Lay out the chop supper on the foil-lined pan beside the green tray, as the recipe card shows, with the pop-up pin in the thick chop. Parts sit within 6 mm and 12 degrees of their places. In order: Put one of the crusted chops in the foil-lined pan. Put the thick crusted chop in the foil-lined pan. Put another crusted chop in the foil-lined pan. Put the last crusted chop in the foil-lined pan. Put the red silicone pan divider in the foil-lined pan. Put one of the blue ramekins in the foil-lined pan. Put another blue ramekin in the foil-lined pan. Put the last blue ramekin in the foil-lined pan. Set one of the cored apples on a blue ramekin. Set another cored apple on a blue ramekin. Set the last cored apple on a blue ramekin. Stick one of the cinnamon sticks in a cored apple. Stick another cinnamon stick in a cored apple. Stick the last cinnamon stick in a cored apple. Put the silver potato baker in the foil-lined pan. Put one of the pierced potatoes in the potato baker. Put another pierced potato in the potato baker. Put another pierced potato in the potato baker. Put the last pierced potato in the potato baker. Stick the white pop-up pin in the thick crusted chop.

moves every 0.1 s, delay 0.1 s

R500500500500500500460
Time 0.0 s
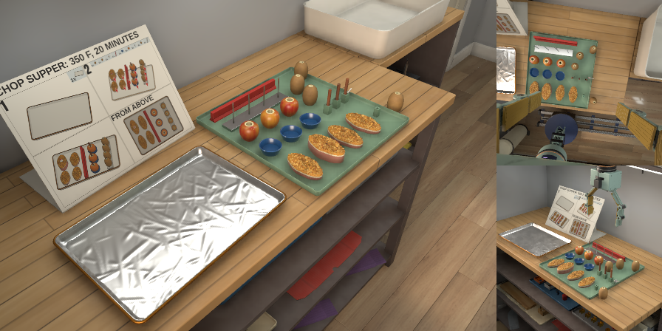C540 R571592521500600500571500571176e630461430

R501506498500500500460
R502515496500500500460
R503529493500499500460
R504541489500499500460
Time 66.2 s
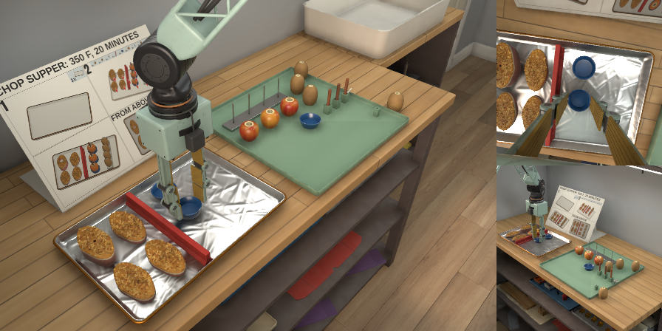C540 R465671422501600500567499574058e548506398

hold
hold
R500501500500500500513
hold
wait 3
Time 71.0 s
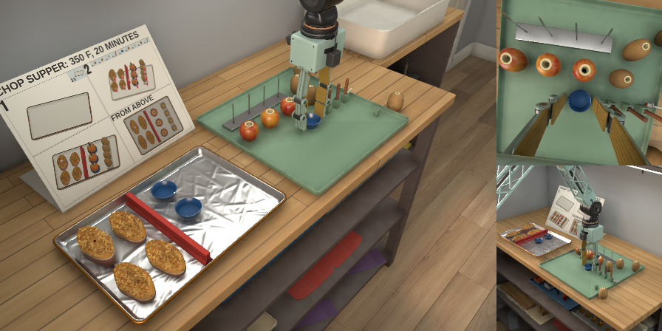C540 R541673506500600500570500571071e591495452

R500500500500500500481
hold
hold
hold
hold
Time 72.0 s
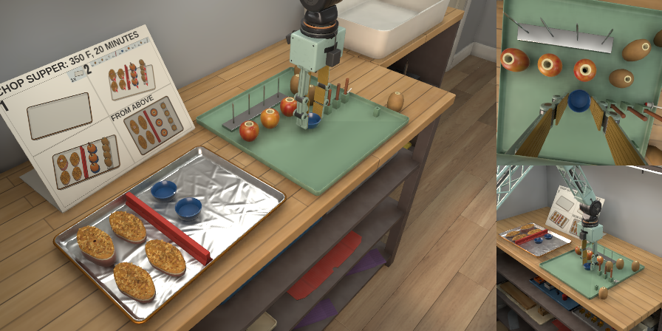C540 R541671505500600500570500571058e591494451

R474490458
R471492452500499499500
R470492451
R470493450
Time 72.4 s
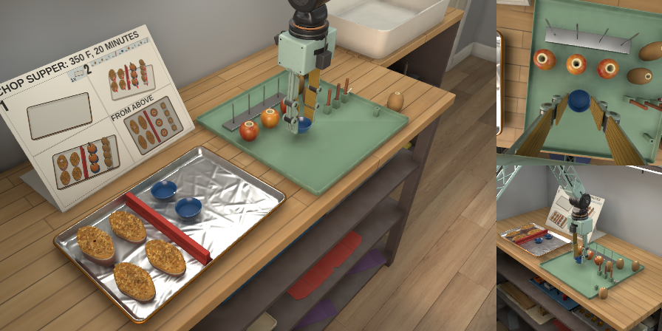C540 R531666490500600502570499571058e586489439

R470494450498499500500
R470495451
R469495451498499501500
R469495450
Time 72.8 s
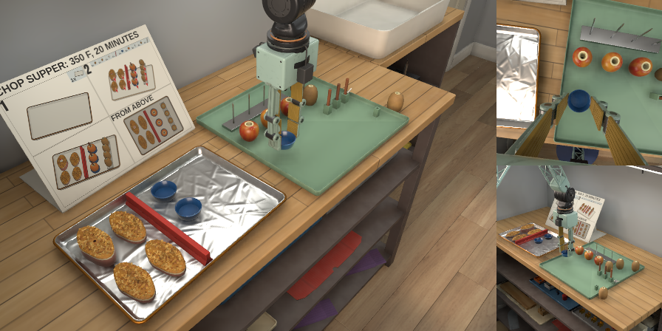C540 R519663469501600502569498572058e579486426

R469495450498499501500
R469495450
R470496451
R470496450498499501500
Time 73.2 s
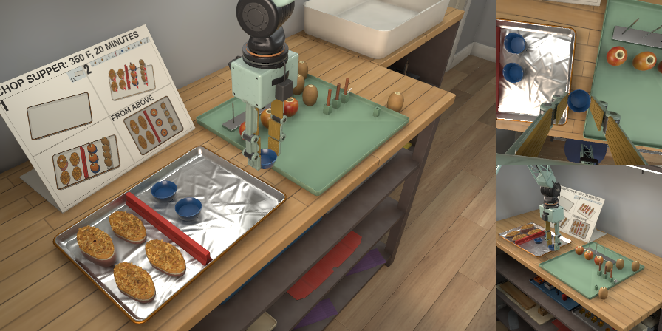C540 R506661449501600502568498573058e572486413

R470497450
R469497450499499501500
R470498452
R471499453
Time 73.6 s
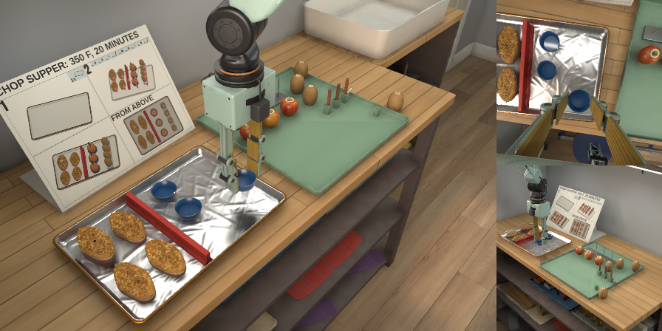C540 R494660428501600501568499573058e566486401

R474501458498499501500
R478504465
R485508476
R493511489
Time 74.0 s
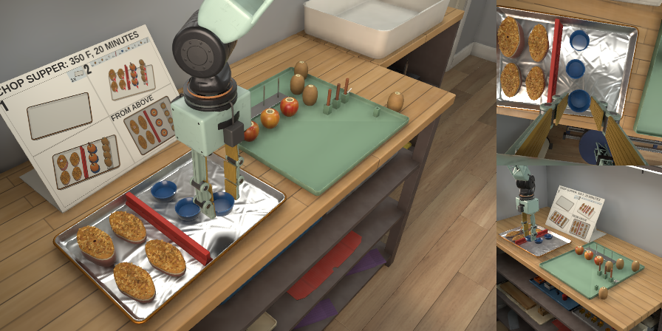C540 R483660411501600501567498574058e560489390

R499509498
R501505501
hold
hold
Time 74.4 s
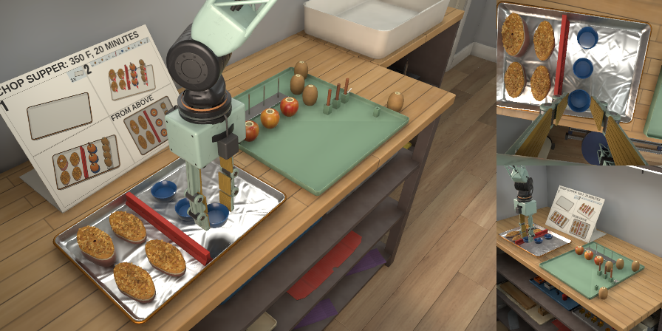C540 R481663408500600500567500574058e558491389

R500507500
R500514500
R499520500
R500519500
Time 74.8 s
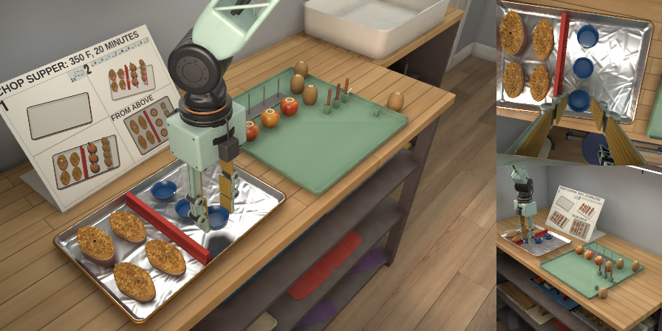C540 R481666408500600500567500574058e556493390

R500514500
R500510500
R500505500
hold
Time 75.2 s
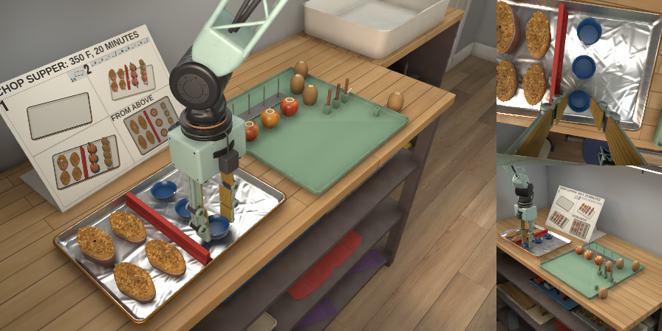C540 R481672408500600500567500574058e553497391

hold
R500500500500500500510
hold
hold
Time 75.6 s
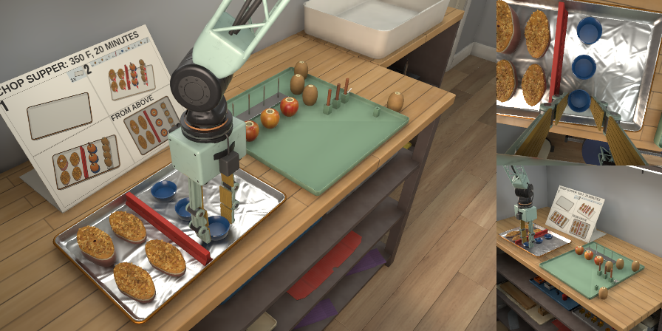C540 R481673408500600500567500574065e553497391

hold
R500498500
R500491501
R501482505
R504476519
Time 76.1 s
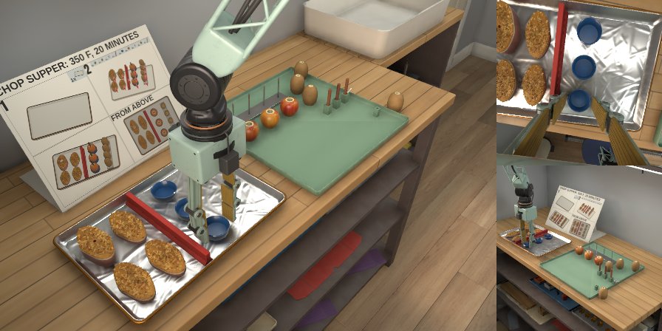C540 R481672408500600500567500574068e554496390

R507476534
R510480546500501500500
R512485551
R512489554
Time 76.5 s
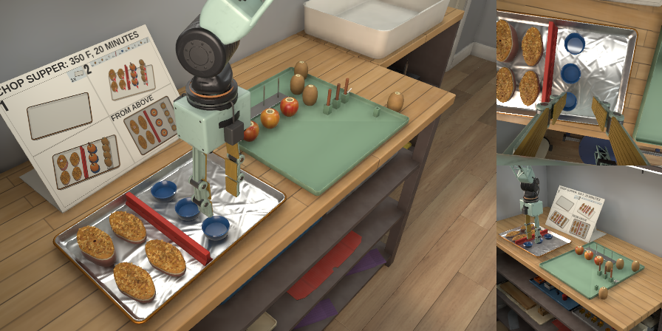C540 R484662420500600500567500574068e560491397

R512491555500501499500
R512493555
R512494555501501499500
R513495555502501500500
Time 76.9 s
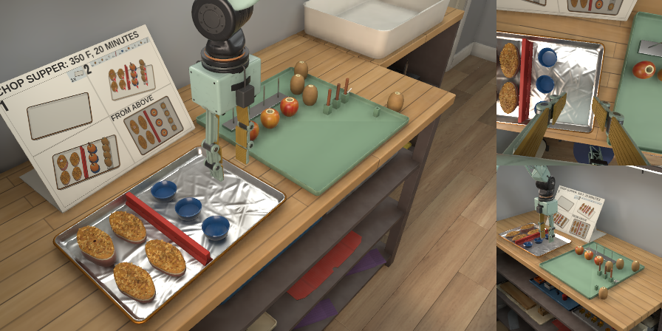C540 R489658442500600499568501573068e565490410

R512495555502501500500
R512496555
R511497555501501500500
R512499553
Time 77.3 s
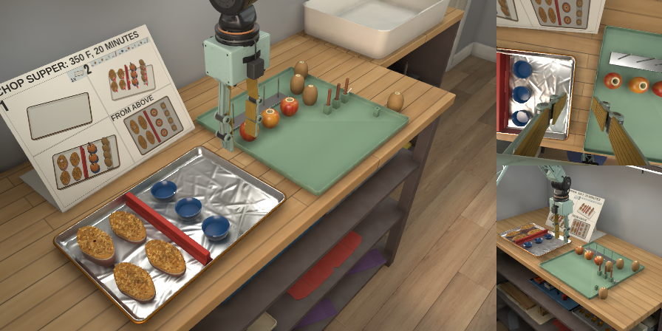C540 R494656465500600499569501572068e570492422

R511500550502501500500
R509503542502501500500
R507506532
R504510518
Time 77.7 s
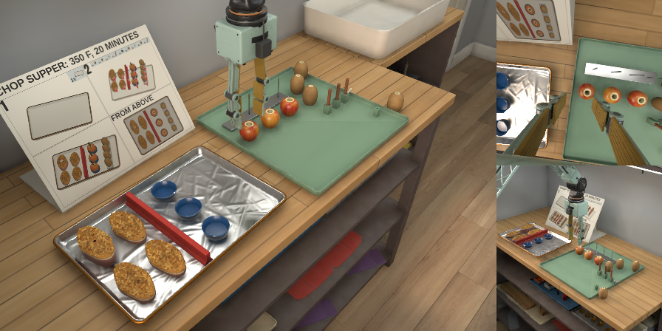C540 R499656485500600499570501571068e573496434

R501511506
hold
hold
R500500499
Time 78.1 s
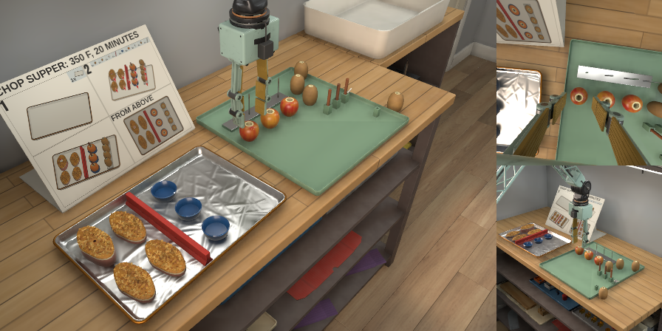C540 R500660490500600499570501571068e573499437

hold
hold
hold
R499507500
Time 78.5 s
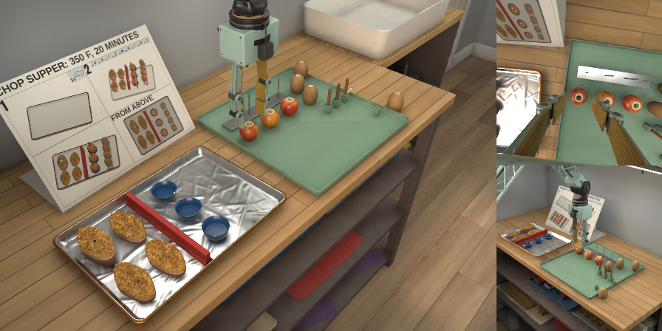C540 R500660490500600500570500571068e572499436

R498515501
R498521501
R499521500
R500517500
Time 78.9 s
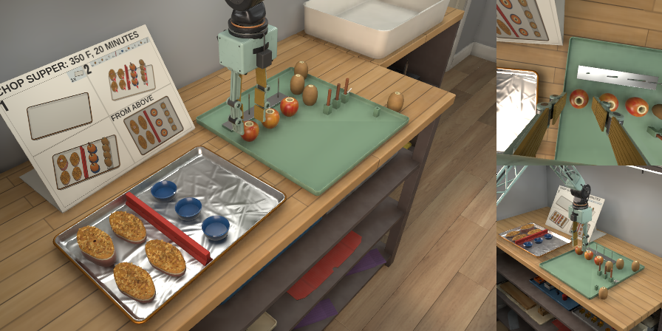C540 R499666490500600500570500571068e570502438

R500512500
R500506500
hold
hold
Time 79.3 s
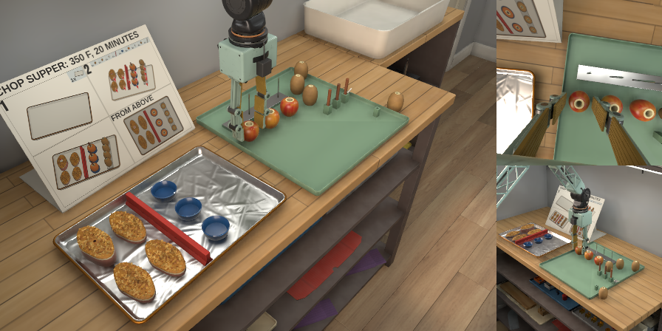C540 R499670490500600500570500571068e569505439

R500499500500500500478
hold
R500500500
hold
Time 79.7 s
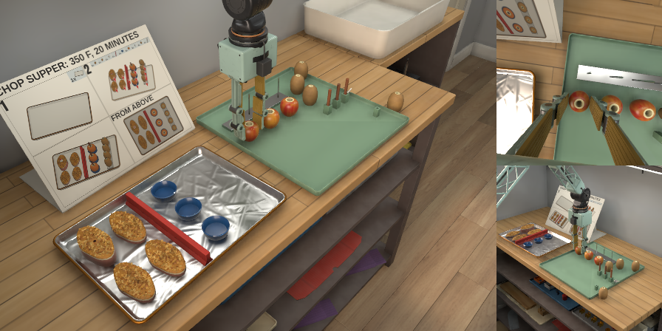C540 R499670490500600500570500571053e569505439

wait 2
R500499500500500500493
R499492498500500500504
R496484495
R486479484
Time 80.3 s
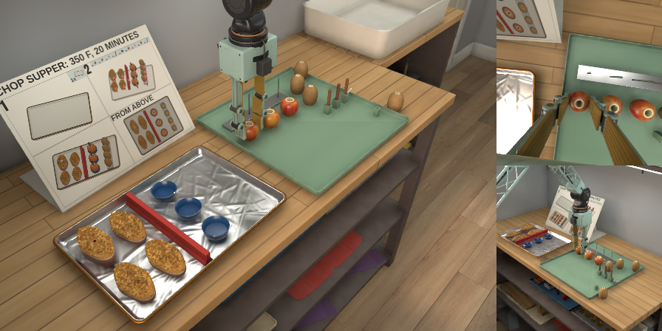C540 R499669490500600500570500571051e569504439

R475480473
R467484464500499499500
R463487460
R462492459500499500500
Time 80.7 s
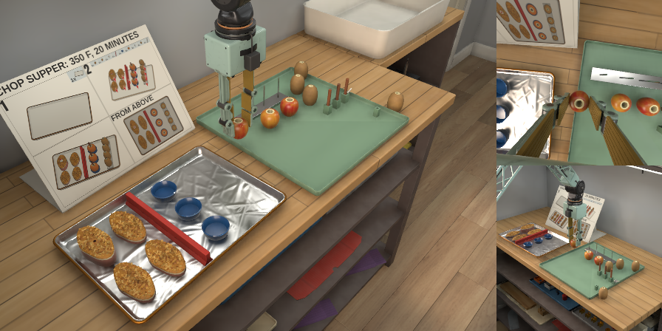C540 R490661480500600500570500571051e566501431

R462493459500499500500
R463493459499498501500
R462494459
R463495458499499501500
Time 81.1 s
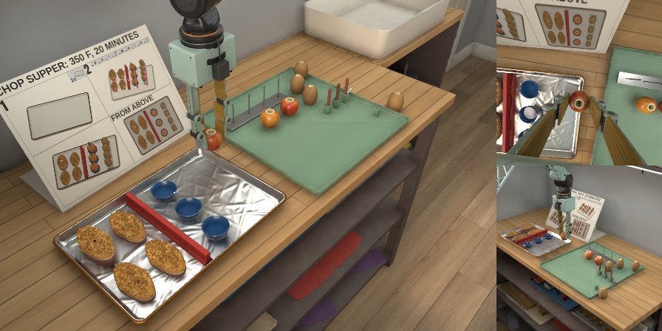C540 R474657464501600501569498573051e558503420

R463497459
R464498460500499501500
R466499463
R471502468499499501500
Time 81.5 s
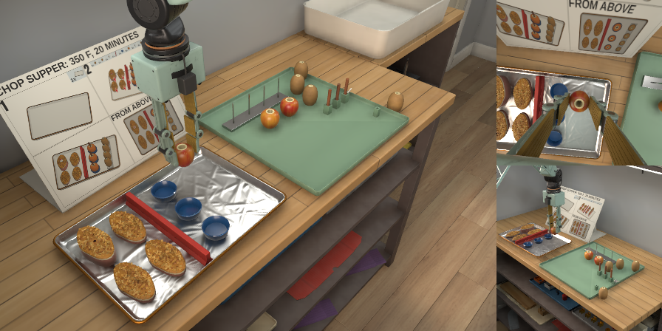C540 R459656447502600501568498573051e550508410

R478506476
R488510487
R496510496
R500507500
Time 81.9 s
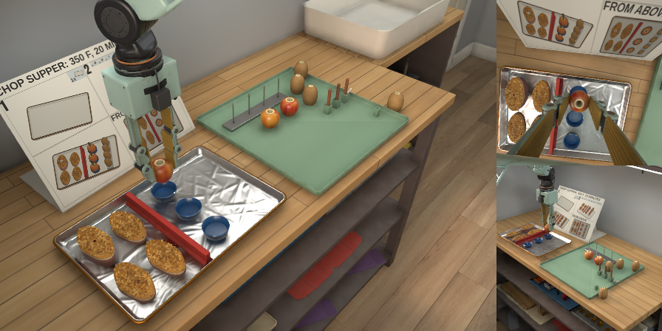C540 R449658436502600501567498574051e544513404

hold
hold
hold
R500507500500499500500
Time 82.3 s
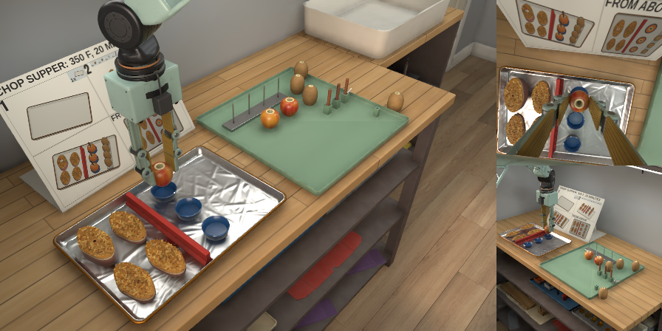C540 R449660436500600500567500574051e544513405

R500515500
R500520501
R500519501500500501500
R500515500
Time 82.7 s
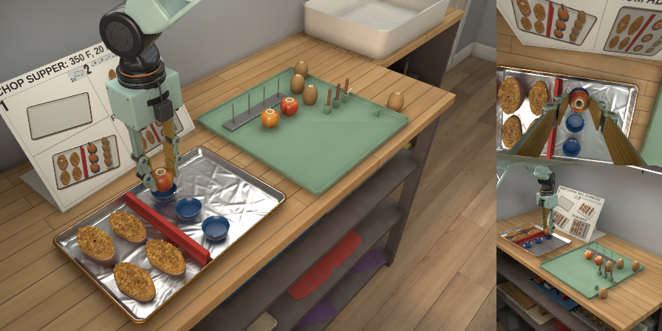C540 R449665436501600500567499575051e543516405

R500511499
R500505500
hold
hold
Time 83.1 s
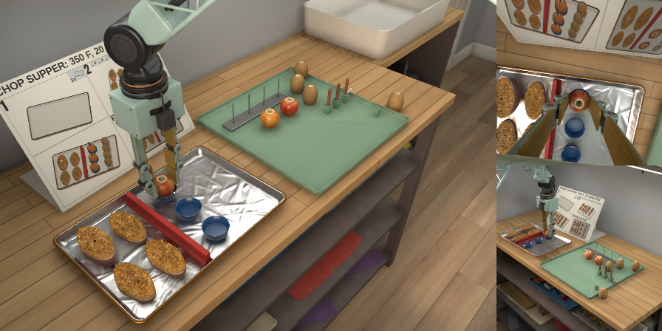C540 R449669436500600500567500575051e542518406

R500502500500500500516
hold
hold
hold
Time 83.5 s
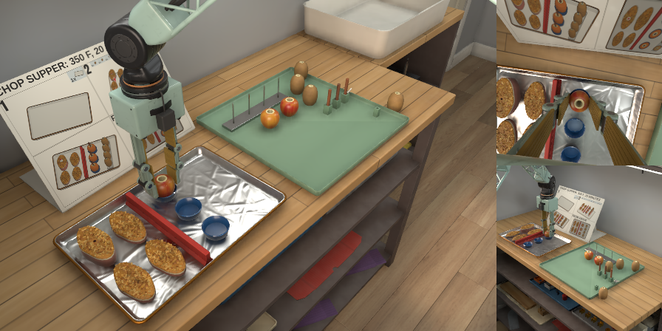C540 R449669436500600500567500575052e542518406

hold
hold
R500494500
R500485500
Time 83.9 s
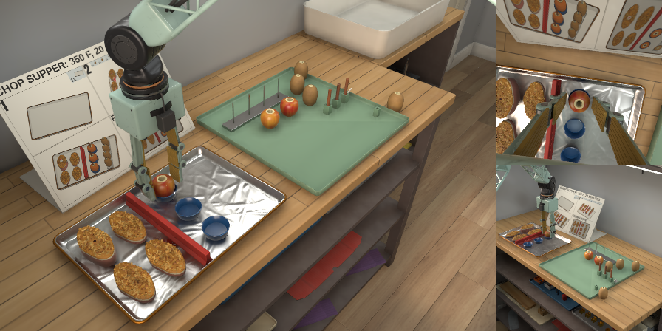C540 R449670436500600500567500575068e542518406

R505474505
R512467513500501500500
R522468524
R531476534
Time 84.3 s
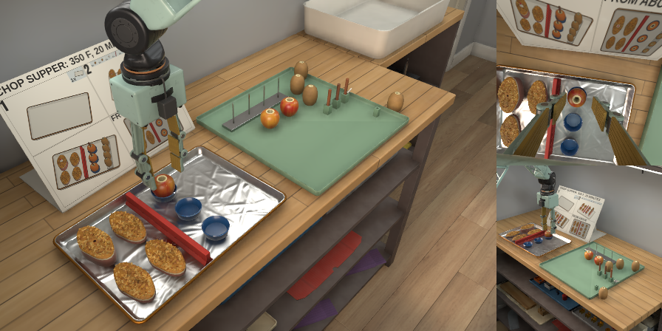C540 R451661439499600500567500574068e546512406

R537487540500501499500
R538493542
R538496542
R539499543500501499500
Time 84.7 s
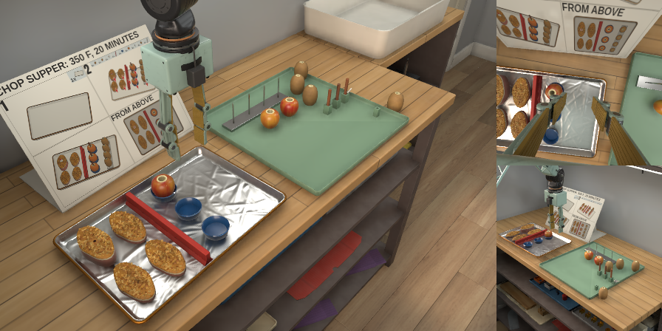C540 R466653454499600500568501574068e556503414

R540500543
R540500542500501498500
R538501542
R538501542
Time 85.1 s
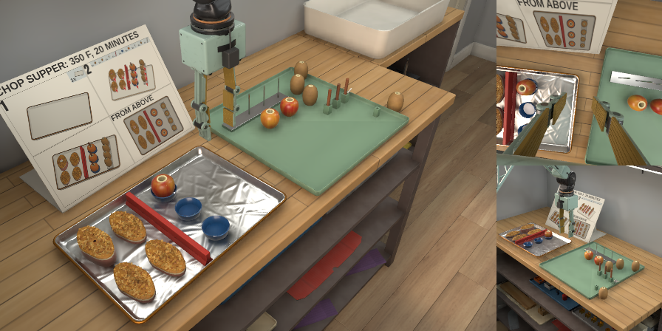C540 R482653471499600500569501573068e565498424

R539500542501501499500
R539501542
R539503541501501499500
R537504540501501499500
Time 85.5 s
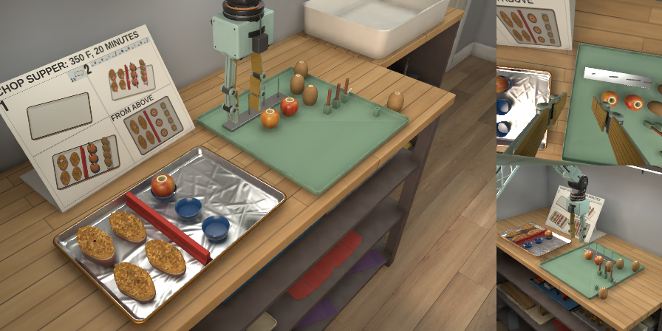C540 R498653488499600499569501572068e574496434

R532506535
R526509528501501499500
R517511518
R508512508
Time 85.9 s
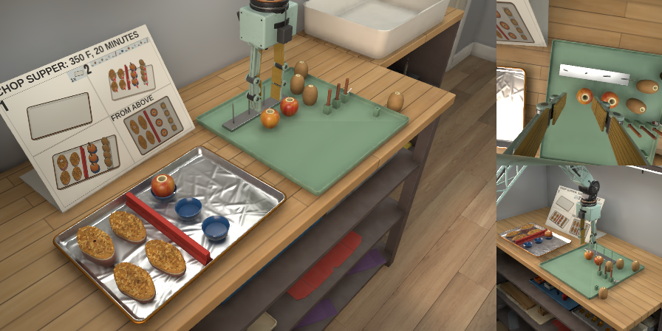C540 R512656503499600499570501571068e581496443

R501510502
hold
hold
hold
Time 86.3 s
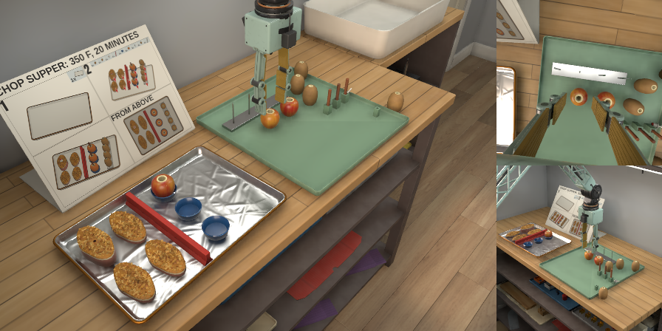C540 R514660505500600500570500571068e581498445

hold
R499507500
R499515500
R499522500
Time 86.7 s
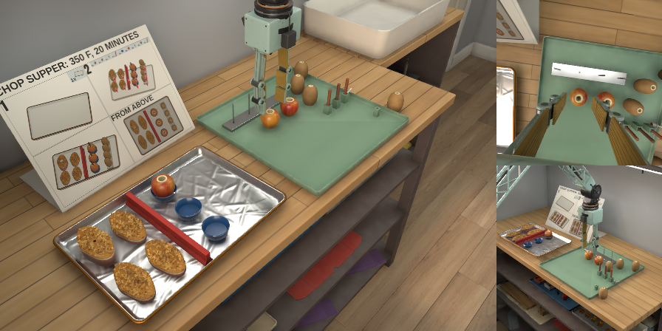C540 R514660505500600500570500571068e580498445

R500522499
R500517500500500500500
R500512500
hold
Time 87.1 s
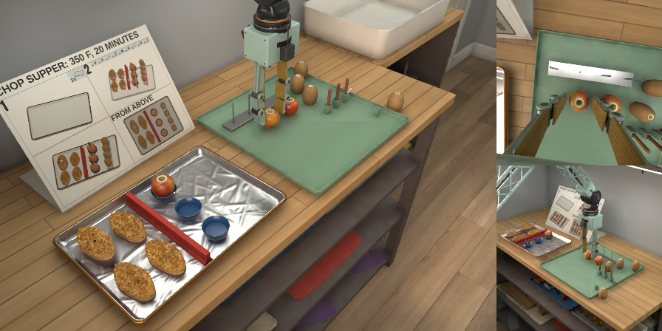C540 R513669505500600500570500571068e577503448

hold
R500500500
hold
R500501500500500500478
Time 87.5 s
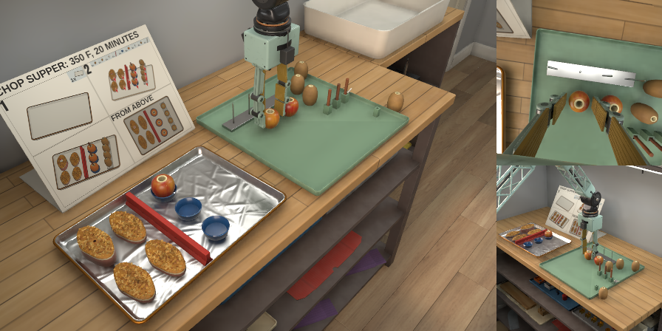C540 R513670505500600500570500571068e577504448

hold
hold
hold
hold
